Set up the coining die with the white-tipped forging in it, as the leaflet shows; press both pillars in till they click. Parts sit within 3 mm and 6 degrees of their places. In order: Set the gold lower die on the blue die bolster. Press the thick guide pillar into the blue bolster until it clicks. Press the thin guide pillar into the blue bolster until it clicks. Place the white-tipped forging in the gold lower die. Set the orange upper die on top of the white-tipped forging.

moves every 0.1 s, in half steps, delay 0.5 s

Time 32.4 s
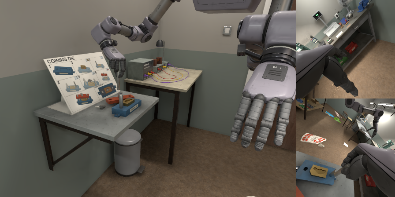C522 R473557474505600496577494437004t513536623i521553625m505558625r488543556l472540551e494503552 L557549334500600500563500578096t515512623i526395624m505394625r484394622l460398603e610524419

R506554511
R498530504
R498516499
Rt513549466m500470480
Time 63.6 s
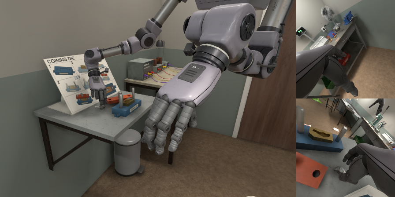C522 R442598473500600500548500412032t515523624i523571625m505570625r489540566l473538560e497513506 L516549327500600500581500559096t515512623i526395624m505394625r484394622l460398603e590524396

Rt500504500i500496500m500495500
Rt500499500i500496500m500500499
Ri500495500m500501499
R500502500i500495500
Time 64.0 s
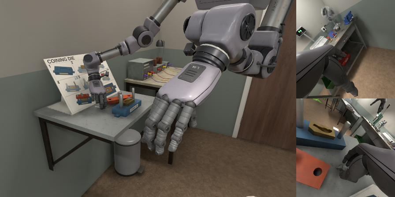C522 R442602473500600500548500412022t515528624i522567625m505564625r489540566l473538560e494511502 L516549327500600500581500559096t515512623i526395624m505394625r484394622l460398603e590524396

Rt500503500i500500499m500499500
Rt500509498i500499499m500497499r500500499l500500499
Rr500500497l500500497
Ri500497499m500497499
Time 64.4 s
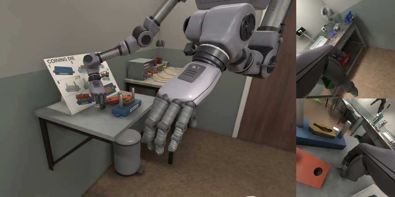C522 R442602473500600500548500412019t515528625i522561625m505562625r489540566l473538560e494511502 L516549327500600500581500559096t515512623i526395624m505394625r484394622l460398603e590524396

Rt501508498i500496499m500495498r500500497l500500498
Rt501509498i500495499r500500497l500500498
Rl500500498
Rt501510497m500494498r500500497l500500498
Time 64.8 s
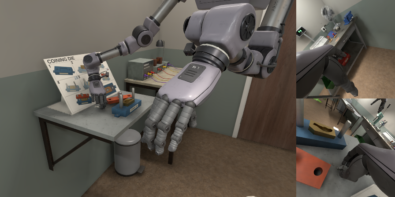C522 R442602473500600500548500412017t515530624i522561625m505562625r489540565l473538559e494511502 L516549327500600500581500559096t515512623i526395624m505394625r484394622l460398603e590524396

Rl500500498
R500498500t501511497i500495498r500501497l500501498
R500490500l500501498
R499478502r500501498l500501498
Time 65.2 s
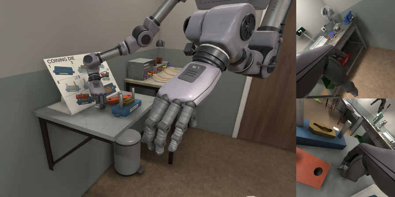C522 R442602473500600500548500412016t515530624i522560625m505562625r489540561l473538556e494511502 L516549327500600500581500559096t515512623i526395624m505394625r484394622l460398603e590524396

R499456502r500501499
R500432500t501512497r500501499l500501499
R500410500t502513496i500494498m500493497r500501499
R500400500l500501499
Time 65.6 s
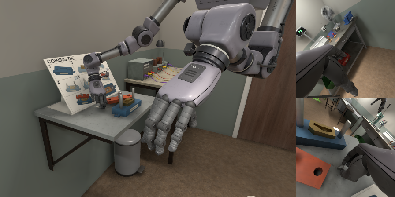C522 R442602473500600500548500412015t515530624i522560625m505562625r488541558l473538553e495512503 L516549327500600500581500559096t515512623i526395624m505394625r484394622l460398603e590524396

R500406500
R500420500
R500444500
R500468500
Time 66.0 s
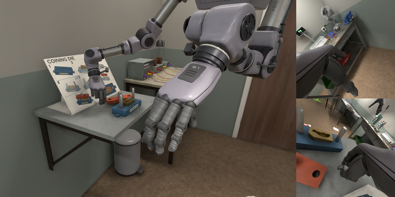C522 R442588473500600500548500412015t515530624i522560625m505562625r488543556l472540551e501515513 L516549327500600500581500559096t515512623i526395624m505394625r484394622l460398603e590524395

R500486500
hold
hold
hold
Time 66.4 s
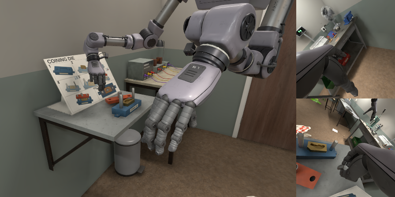C522 R442571473500600500548500412015t516531624i522560625m505561625r488543556l472540551e502514521 L516549327500600500581500559096t515512623i526395624m505394625r484394622l460398603e590524395

B497503500
B490511500
B481523500
B472535500
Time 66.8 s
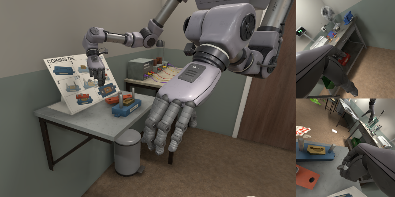C522 R442570473500600500548500412015t516531624i522560625m505561625r488543556l472540551e501514522 L516549327500600500581500559096t515512623i526395624m505394625r484394622l460398603e590524396

B465542500
B463544500
B465542500
B470537500
B478527500
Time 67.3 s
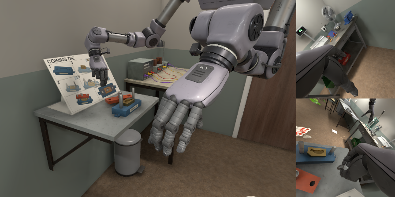C522 R452569470500600500548500412015t516531624i522560625m505561625r488543556l472540551e512514519 L526549325500600500581500559096t515512623i526395624m505394625r484394622l460398603e600524393

Rt500513497m500492497 B488514500
hold
hold
hold
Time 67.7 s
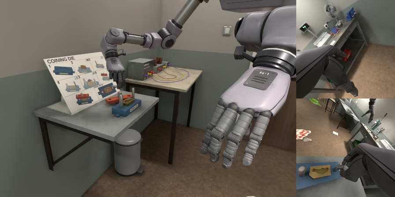C522 R475570464500600500548500412015t516531624i522560625m505561625r488543556l472540551e534514513 L549549319500600500581500559096t515512623i526395624m505394625r484394622l460398603e623524387

hold
hold
hold
R499500502500512500500
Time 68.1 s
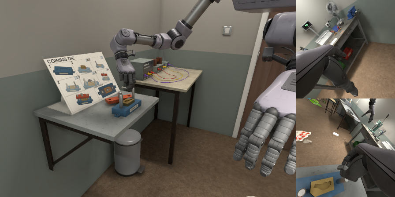C522 R479569463500600500548500412015t515530624i522560625m505561625r488543556l472540551e539514512 L553549318500600500581500559096t515512623i526395624m505394625r484394622l460398603e627524386

R498502505500526500500
R497504512500546500500
R497504512500560500500
R499506513500568500500
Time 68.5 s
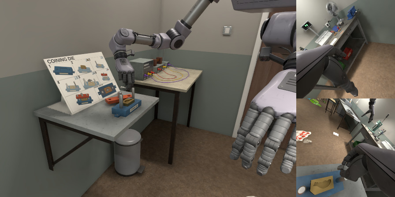C522 R479570463500600500548500412015t515530624i522560625m505561625r488543556l472540551e538514512 L553549318500600500581500559096t515512623i526395624m505394625r484394622l460398603e627524386

R498506510499570502500
R498504510499570502500
R497504507499572502500
R497504507499570502500
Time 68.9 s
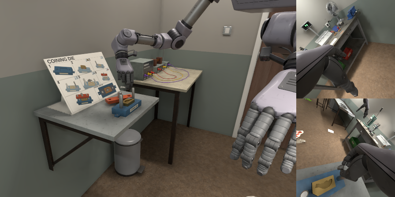C522 R479570465500600500526500403015t515530624i522560625m505561625r488543556l472540551e543514521 L553549318500600500581500559096t515512623i526395624m505394625r484394622l460398603e627524386

R499506506499570502500
R499506508500570500500
R498506505500570500500t502513496
R498504505502570501500
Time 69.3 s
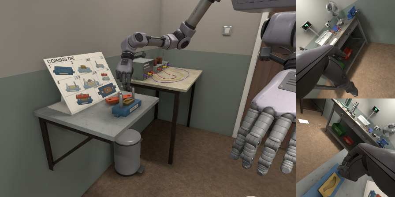C522 R478571467501600500469500405015t515530624i522560625m505561625r488543556l472540551e554515529 L553549318500600500581500559096t515512623i526395624m505394625r484394622l460398603e627524386

R499506506502570501500
R499508506502570501500
R498508505502570501500
R498508505502572501500
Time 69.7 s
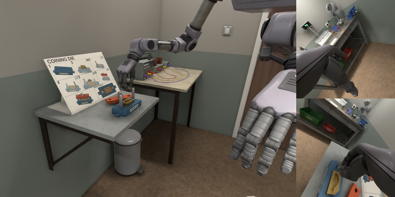C522 R478572469501600499427500432015t515530624i522560625m505561625r488543556l472540551e564520527 L553549318500600500581500559096t515512623i526395624m505394625r484394622l460398603e627524386

R498508505502572501500
R497508507502572501500
R499512508503566499500
R496532514503550499500
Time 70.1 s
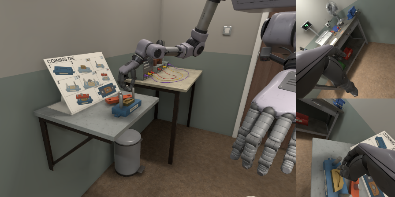C522 R477573470500600499405500470015t515530624i522560625m505561625r488543556l472540551e572525516 L553549318500600500581500559096t515512623i526395624m505394625r484394622l460398603e627524386

R494554519503528499500
R495558515503512499500
R499548508
R500530500
